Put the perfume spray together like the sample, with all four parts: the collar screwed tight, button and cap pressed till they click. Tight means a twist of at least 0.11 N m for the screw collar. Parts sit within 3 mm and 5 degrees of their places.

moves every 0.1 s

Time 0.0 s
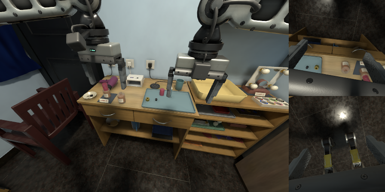C536 R534548314500600500596500473110e593503273 L468542325500600500404500527110e402499296 E516536

hold
B502500504
B509500514
B518500528
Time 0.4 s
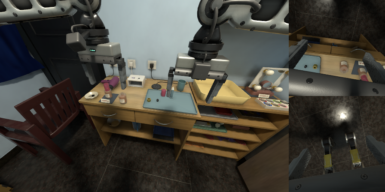C536 R533548315500600500597500474110e593503273 L467542326500600500403500526110e402499296 E516536

B526501542
R499501502 L499501501 B533502554
B539502564
B543503570
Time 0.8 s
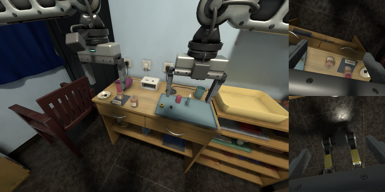C536 R533548317500600500597500475110e593503272 L466542326500600500403500525110e403499296 E516536

R500500500 B545503574
L499500500 B545503574
B544503572
B540503567
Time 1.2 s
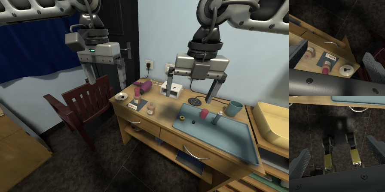C536 R533549314500600500597500475110e593504270 L466543324500600500403500525110e403500293 E516536

B535502559
B529501548
B522501536
B514501522
